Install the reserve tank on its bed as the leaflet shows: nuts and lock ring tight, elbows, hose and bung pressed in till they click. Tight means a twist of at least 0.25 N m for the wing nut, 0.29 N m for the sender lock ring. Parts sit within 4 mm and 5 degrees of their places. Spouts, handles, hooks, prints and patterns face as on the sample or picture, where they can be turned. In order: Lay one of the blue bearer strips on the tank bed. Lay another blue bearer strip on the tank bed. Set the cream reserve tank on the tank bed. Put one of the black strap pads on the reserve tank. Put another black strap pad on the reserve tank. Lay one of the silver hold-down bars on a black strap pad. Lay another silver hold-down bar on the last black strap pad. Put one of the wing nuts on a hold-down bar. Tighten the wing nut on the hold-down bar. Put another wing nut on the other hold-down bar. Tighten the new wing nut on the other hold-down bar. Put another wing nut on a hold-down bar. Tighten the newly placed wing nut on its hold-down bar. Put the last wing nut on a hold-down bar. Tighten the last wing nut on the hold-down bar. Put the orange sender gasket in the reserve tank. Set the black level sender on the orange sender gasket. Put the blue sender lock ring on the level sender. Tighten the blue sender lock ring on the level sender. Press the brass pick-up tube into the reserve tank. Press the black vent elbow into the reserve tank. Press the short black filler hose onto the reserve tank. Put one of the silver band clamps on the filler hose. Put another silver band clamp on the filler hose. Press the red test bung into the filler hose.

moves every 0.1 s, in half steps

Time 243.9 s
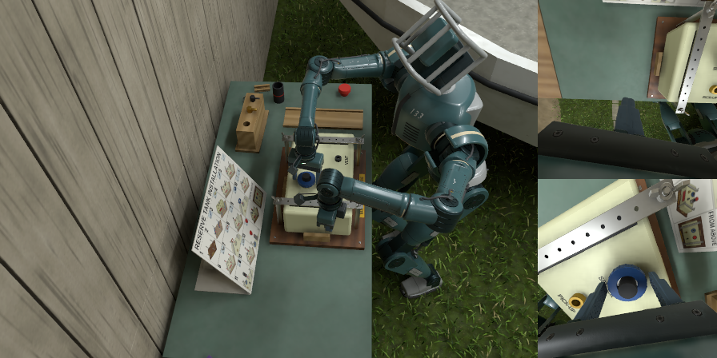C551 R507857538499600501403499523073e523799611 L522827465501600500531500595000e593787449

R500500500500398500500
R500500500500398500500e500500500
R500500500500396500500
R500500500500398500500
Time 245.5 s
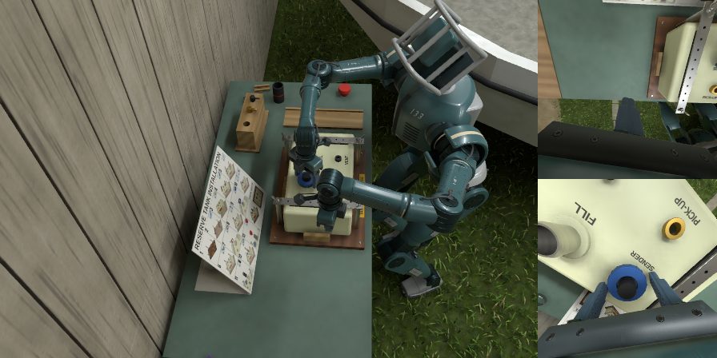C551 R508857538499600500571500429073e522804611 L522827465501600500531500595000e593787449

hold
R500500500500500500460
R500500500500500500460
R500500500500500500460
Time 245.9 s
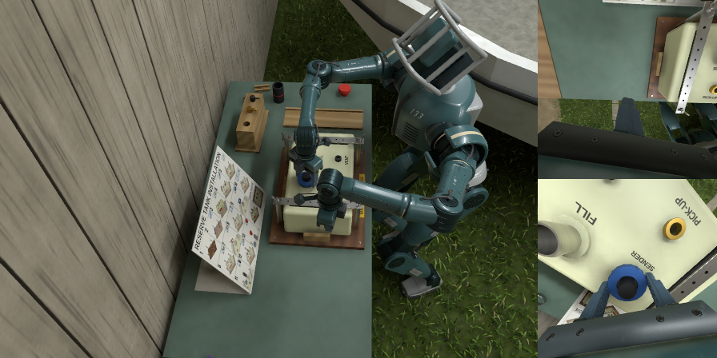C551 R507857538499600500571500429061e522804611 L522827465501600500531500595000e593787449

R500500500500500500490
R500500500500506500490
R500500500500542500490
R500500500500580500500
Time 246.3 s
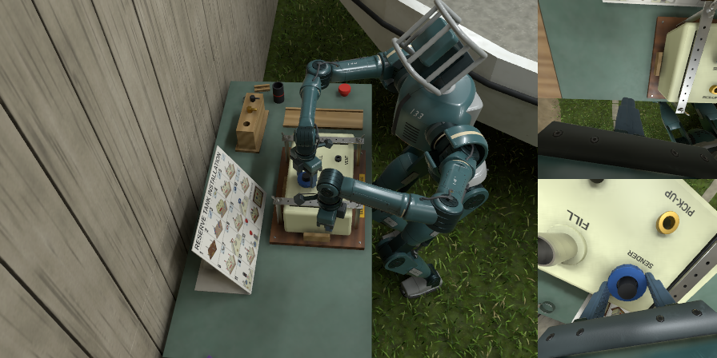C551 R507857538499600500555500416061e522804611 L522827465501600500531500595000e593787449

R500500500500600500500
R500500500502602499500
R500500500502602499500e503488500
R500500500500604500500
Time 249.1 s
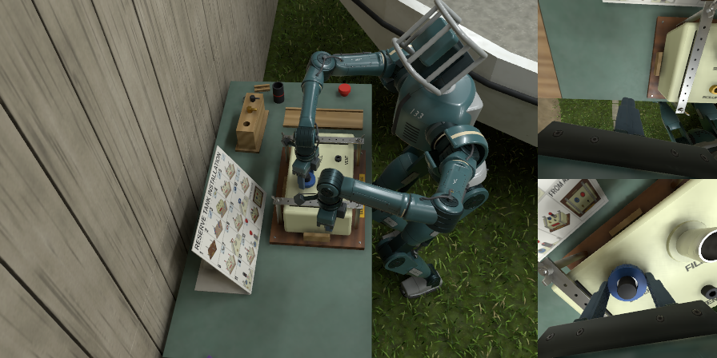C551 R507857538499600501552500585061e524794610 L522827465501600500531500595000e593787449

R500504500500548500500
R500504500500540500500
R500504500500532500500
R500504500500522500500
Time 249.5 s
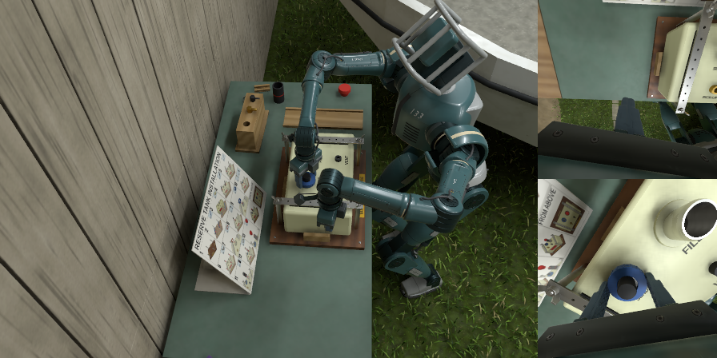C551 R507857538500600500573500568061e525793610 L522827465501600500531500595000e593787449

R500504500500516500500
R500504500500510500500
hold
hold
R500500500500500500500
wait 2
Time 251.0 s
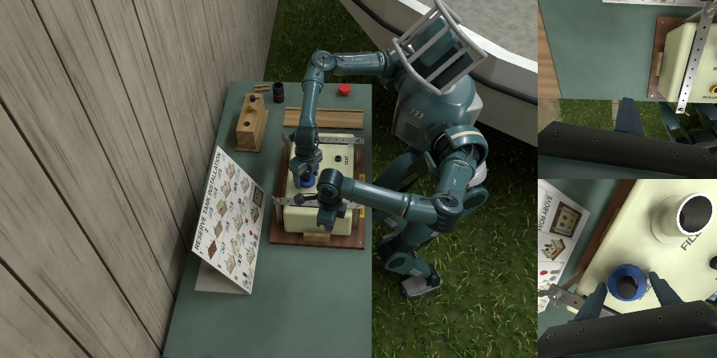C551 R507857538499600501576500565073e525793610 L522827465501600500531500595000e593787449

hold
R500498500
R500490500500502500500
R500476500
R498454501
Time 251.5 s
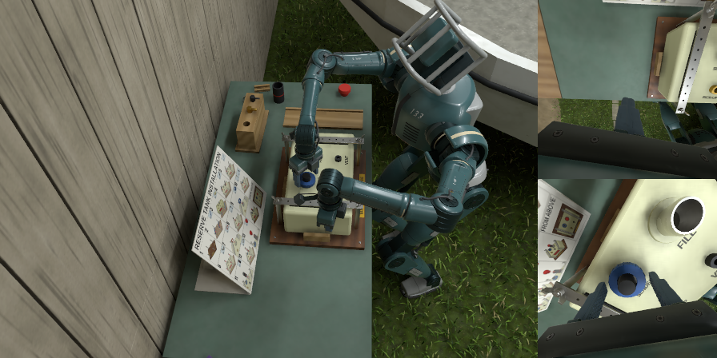C551 R508854538499600501577500564073e525792610 L522827465501600500531500595000e593787449

R495438507
R491436520500496500500
R480446536500492500471
R471468557500488500500
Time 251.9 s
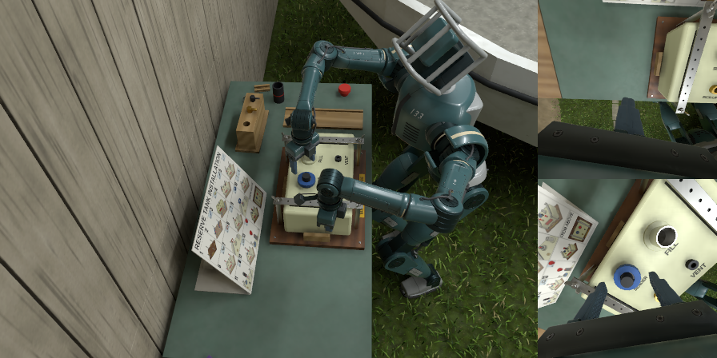C551 R505841543499600500574500567068e526786614 L522827465501600500531500595000e593787449

R461488573500486500500
R455502585500484500500
R454508589500482500500
R453512592500482500500
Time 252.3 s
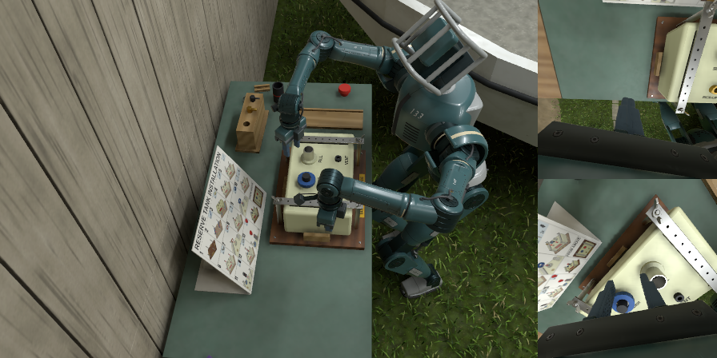C551 R495841561499600500565501576044e524787629 L522827465501600500531500595000e593787449

R453514592502482499500
R452516590502482499500
R452518587500482500500
R454518589500482500500
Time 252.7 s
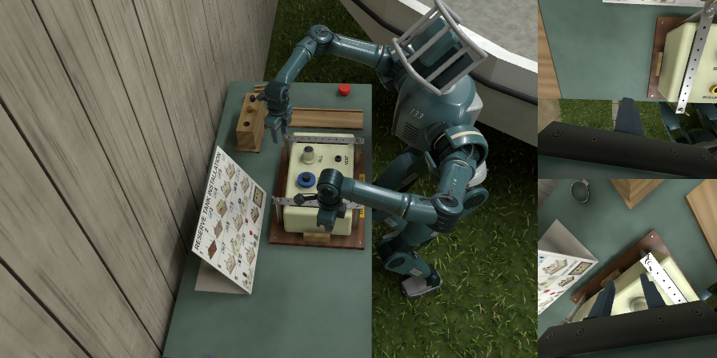C551 R485845581500600500554500584044e525791643 L522827465501600500531500595000e594787449

R452518590501482502500
R452516590501482502500
R452516590500482500500
R454518589500482500500
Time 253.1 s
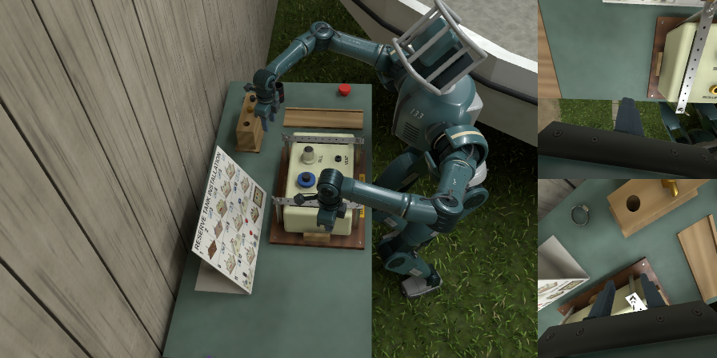C551 R475849600500600500542500591044e527795653 L522827465501600500531500595000e593787449

R454518589500482500500
R454516589500482500500e510506525
R454516589500480500500e507506518
R452516590501480502500e503514513
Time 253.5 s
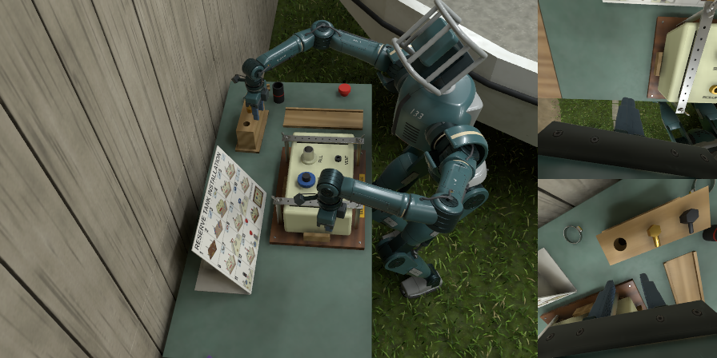C551 R465852619500600499529500596044e528797659 L522827465501600500531500595000e593787449

R455518588501482502500
R459516580501484502500
R466512566500486500500
R475510546500490500500
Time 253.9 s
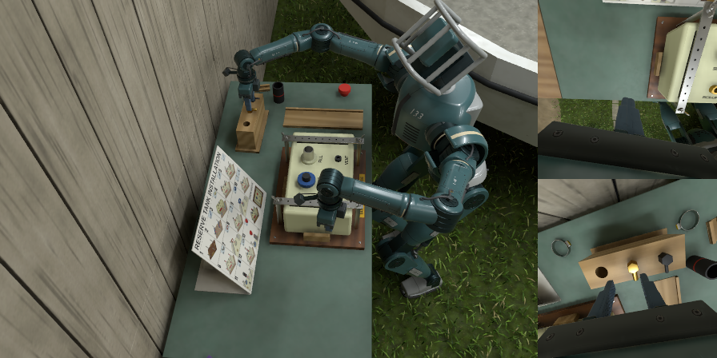C551 R457855635500600499519500598044e528801659 L522827465501600500531500595000e593787449

R484506528501494502500
R492502512
hold
hold
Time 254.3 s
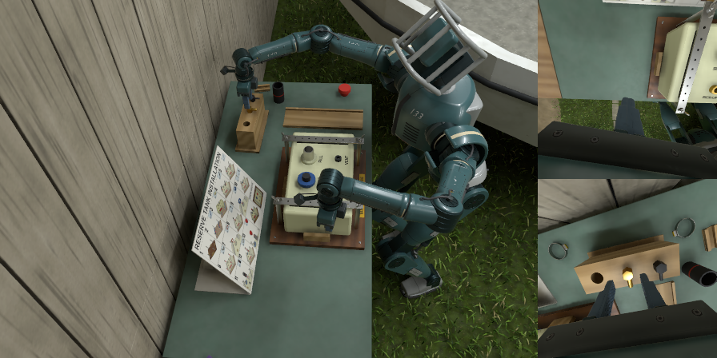C551 R455856638500600500517500599044e527802659 L522827465501600500531500595000e593787449

hold
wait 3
R500504500
R501512502
R501522502
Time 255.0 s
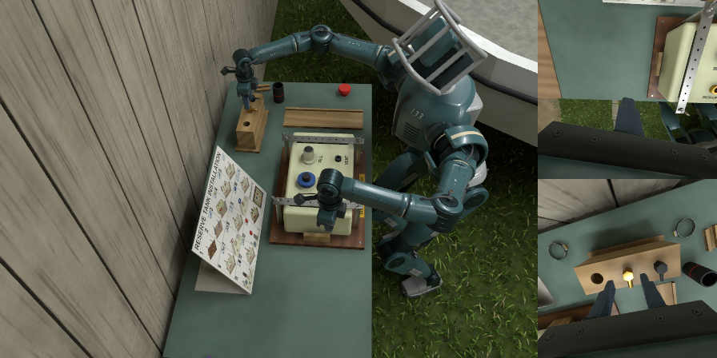C551 R455857638500600500517500599044e527802659 L522827465501600500531500595000e593787449

R501528502
R500530500
R500530500
R500526500
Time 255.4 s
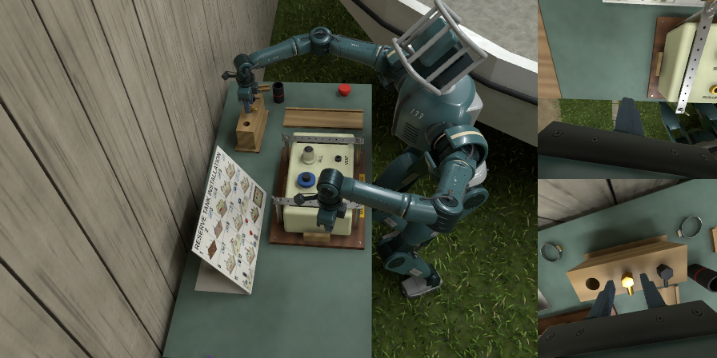C551 R455863638500600500517500599044e527805659 L522827465501600500531500595000e593787449

R501522502
R500516500
R500508500
hold
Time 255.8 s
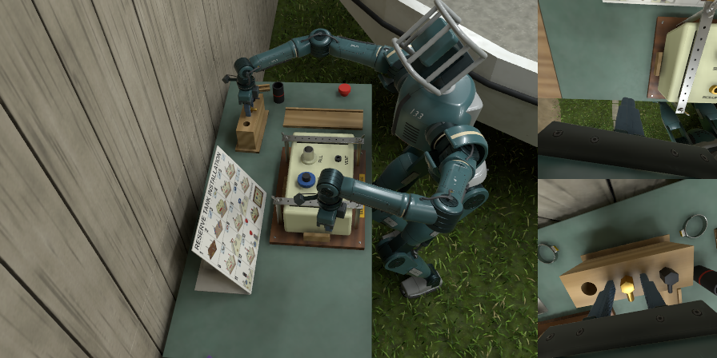C551 R455867638500600500517500599044e527806659 L522827465501600500531500595000e593787449

R500500500500500500460
R500500500500500500460
R500500500500500500460
R500500500500500500465
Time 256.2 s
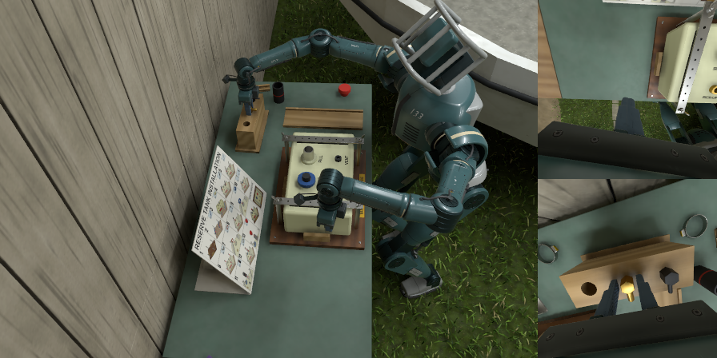C551 R455867638500600500517500599026e527806659 L522827465501600500531500595000e593787449

hold
hold
hold
hold
R500488500
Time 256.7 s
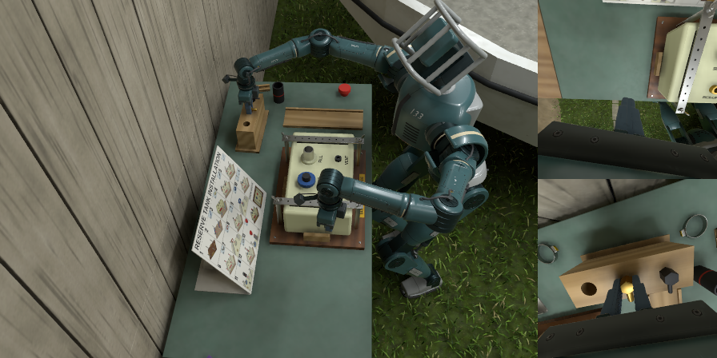C551 R455867638500600500517500599019e527806659 L522827465501600500531500595000e593787449

R500472500
R500448500
R500428500
R500408500
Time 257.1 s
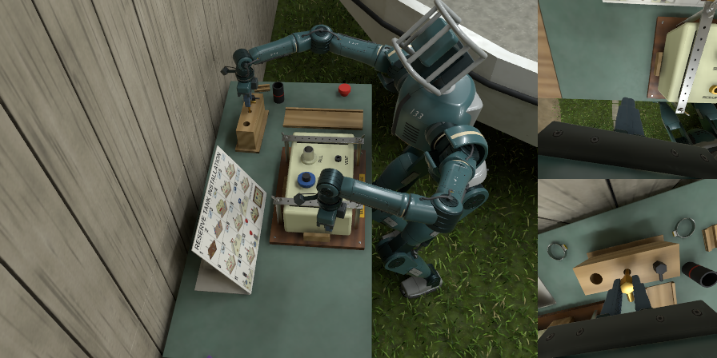C551 R455854638499600500517500599019e528802659 L522827465501600500531500595000e593787449

R500398500
R502396496
R507400489
R517416476
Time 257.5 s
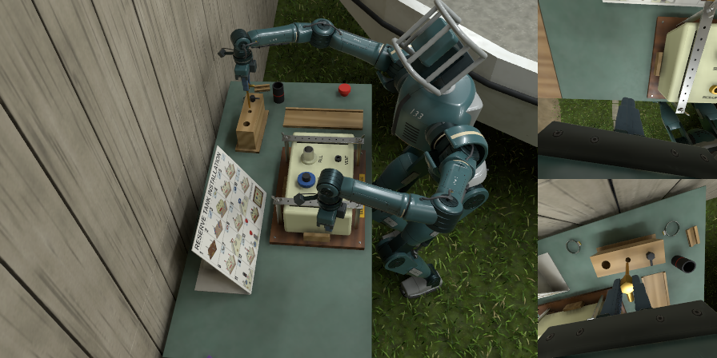C551 R457832637499600500517500599019e528793656 L522827465501600500531500595000e593787449

R528434462
R543458442
R555474428499498498500e517476517
R561484420
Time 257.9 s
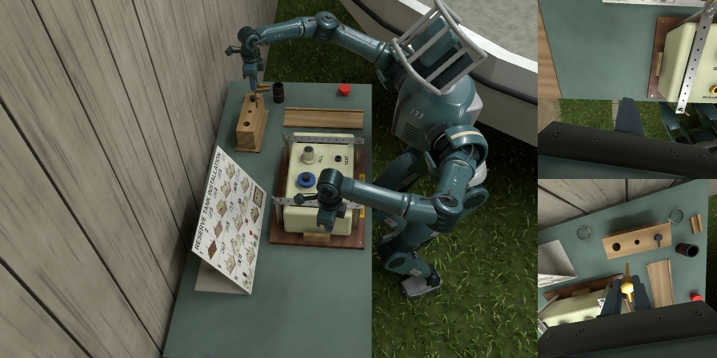C551 R466824624499600500516500599019e531787657 L522827466501600500531500595000e593787449

R566486416
R565486414
R565486414
R565488412500498500500
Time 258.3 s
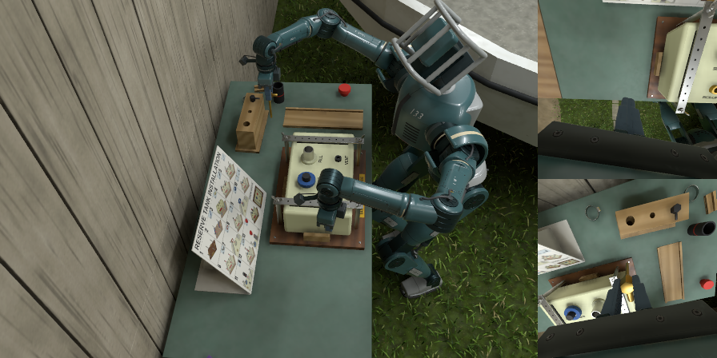C551 R480821605499600500516500599019e532784658 L522827465501600500531500595000e593787449

R566488413
R565486414
R565486414499498498500
R565488414e497476458
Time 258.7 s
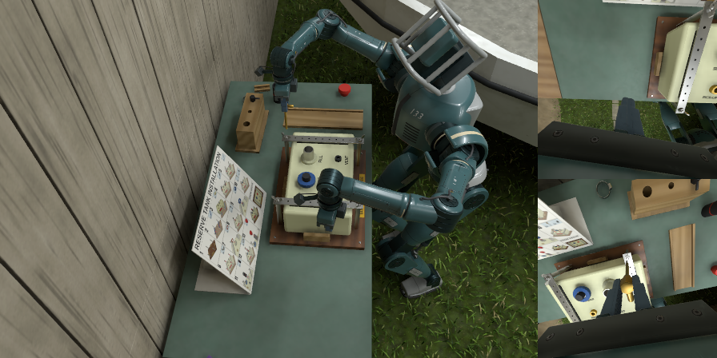C551 R494819587499600500514500599019e531781651 L522827465501600500531500595000e593787449

R565486414
R565486414
R565488414
R563490416500498500500
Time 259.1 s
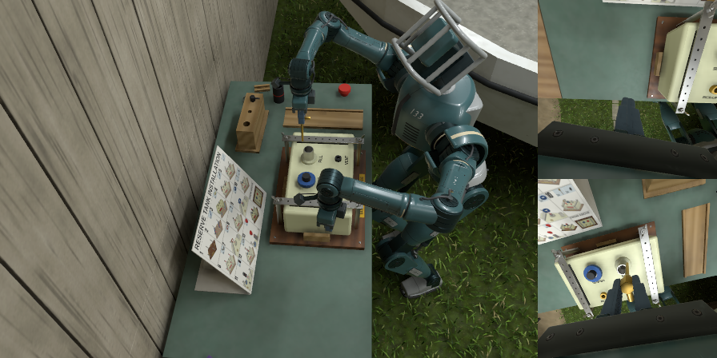C551 R508816569499600501514499599019e531775640 L522827465501600500531500595000e593787449

R563492416500496500500
R561502417
R561514417
R561528420
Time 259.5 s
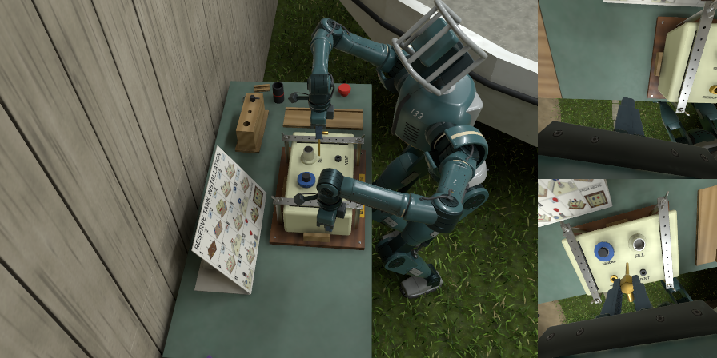C551 R521817551499600501513499599019e531773626 L522827465501600500531500595000e593787449

R559538424
R551540433
R542536443
R531526459
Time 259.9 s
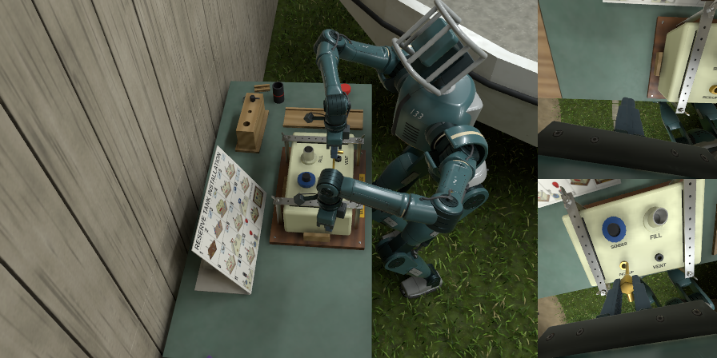C551 R532826537499600501513499599019e532774613 L522827465501600500531500595000e593787449

R520516474
R508508488
hold
hold
hold
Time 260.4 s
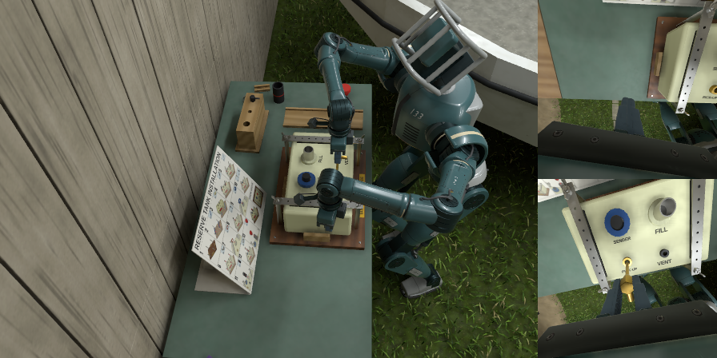C551 R534827535499600501513500599019e532775609 L522827465501600500531500595000e593787449

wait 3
R502504499
R502508499
R503514500e500498500
R501518502
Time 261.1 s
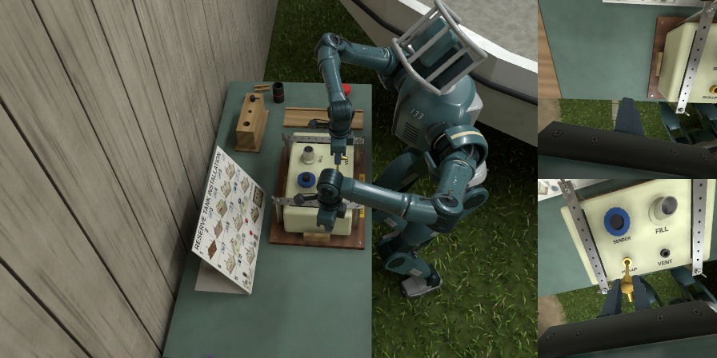C551 R534829535499600501513499599019e532775609 L522827465501600500531500595000e593787449

R500522500
R500528500
R500538500
R500546500
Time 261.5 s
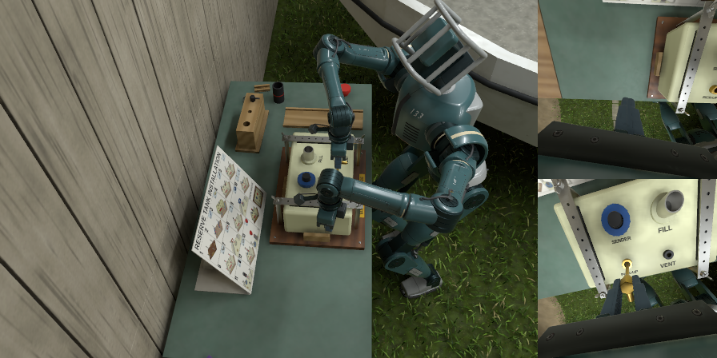C551 R534835535499600501513499599019e531777609 L522827465501600500531500595000e593787449

R500554500
R500558500
R500558500
R500554500
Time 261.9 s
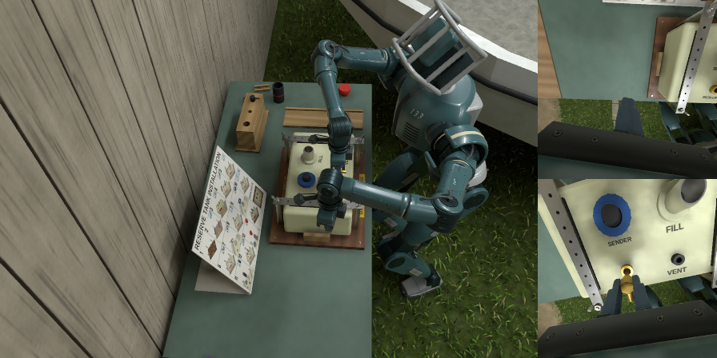C551 R534847535499600501513500599019e529782608 L522827465501600500531500595000e593787449

R500546500
R500534500
R500520500
R500510500
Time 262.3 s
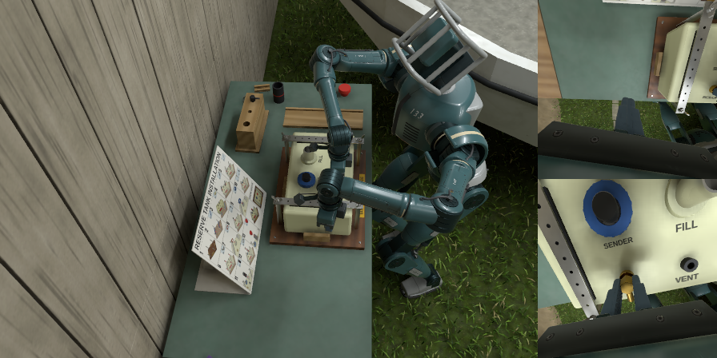C551 R534855535499600501513500599019e528786607 L522827465501600500531500595000e593787449

hold
hold
hold
R500504500
R500508500
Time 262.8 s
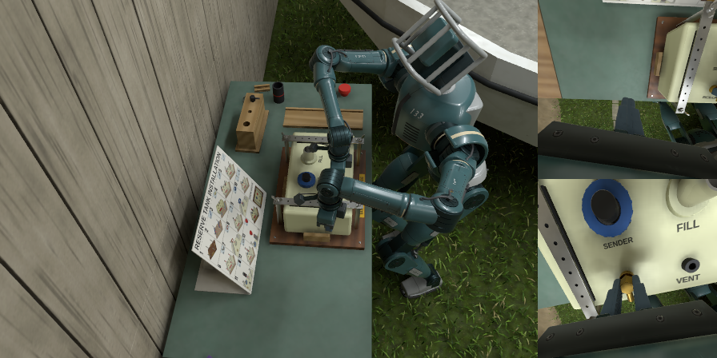C551 R534856535499600501513500599019e527786607 L522827465501600500531500595000e593787449

R500512500
R500520500
R500526500
R500532500
